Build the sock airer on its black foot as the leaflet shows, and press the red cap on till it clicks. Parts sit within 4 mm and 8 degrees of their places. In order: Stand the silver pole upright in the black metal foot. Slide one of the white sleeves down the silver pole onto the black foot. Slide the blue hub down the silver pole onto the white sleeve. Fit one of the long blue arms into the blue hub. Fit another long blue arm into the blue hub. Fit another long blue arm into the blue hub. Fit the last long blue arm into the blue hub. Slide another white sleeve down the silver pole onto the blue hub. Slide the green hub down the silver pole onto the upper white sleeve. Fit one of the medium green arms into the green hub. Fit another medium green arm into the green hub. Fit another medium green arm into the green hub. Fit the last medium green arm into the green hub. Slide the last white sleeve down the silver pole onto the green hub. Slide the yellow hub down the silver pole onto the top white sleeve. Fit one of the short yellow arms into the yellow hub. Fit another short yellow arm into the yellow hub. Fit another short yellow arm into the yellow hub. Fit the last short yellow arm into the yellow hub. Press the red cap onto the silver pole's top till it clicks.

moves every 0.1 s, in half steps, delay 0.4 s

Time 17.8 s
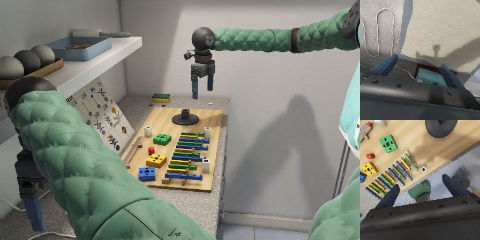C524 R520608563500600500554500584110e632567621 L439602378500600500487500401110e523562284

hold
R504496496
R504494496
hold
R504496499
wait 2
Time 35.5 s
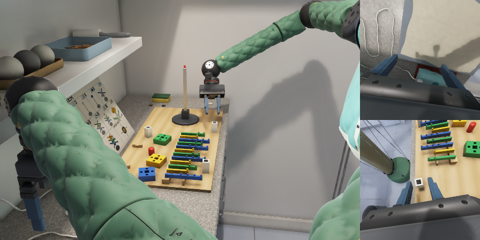C524 R533638582499572430400500501040e646540625 L439602378500600500487500401110e523562284

R503496497
hold
hold
hold
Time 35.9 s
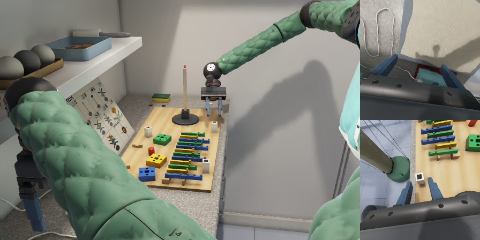C524 R534641584499572431400500502040e647540625 L438602379500600500487500401110e523562284

hold
hold
R503506486
R502518472
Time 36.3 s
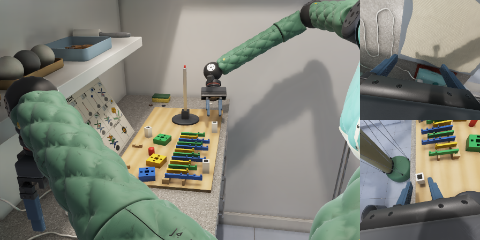C524 R534641584499572431400500502040e647540625 L439602378500600500487500401110e523562284

R502530463
R502536463
R502532474499500499500
R503522486499500499460
R503510494
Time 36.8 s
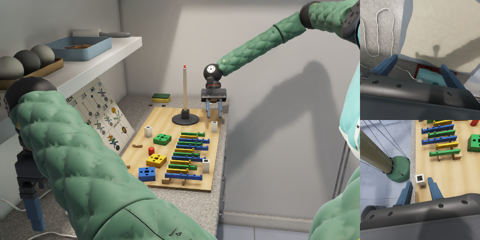C524 R534642582499572431400500501040e646541625 L439602378500600500487500401110e523562284

hold
hold
hold
hold
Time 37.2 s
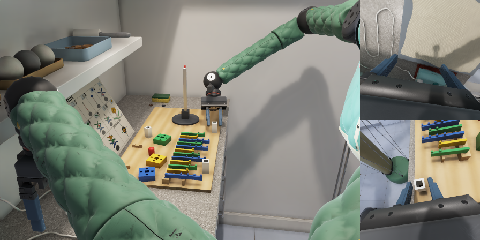C524 R534650576499572430400500501040e644546625 L438602378500600500487500401110e523562284

R501494499
R501484499
R503468500
R504446507501502501500
R505428515
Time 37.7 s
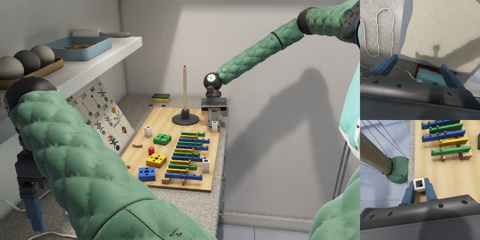C524 R534651576499572430400500501023e644547625 L439602378500600500487500401110e523562284

R506416531500502500500
R508412541
R507410554500504500500
R501410565500504500500
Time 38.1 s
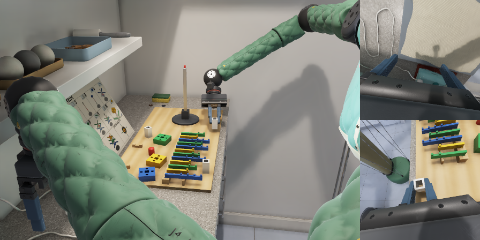C524 R534645577499572430400500502023e646542625 L438602379500600500487500401110e523562284

R496406576500506500500
R490408577500506500500
R480408572500504500500
R472406573500504500500
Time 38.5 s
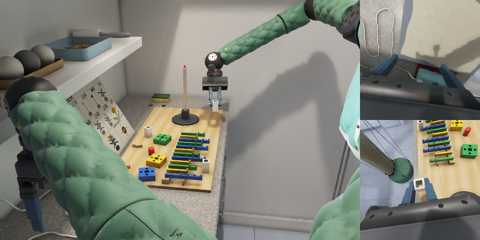C524 R535627586497572431400500504023e651530625 L439602378500600500487500401110e523562284

R462408566500506500500
R451410559500506500500
R444414552500506500500
R439420546500506500500
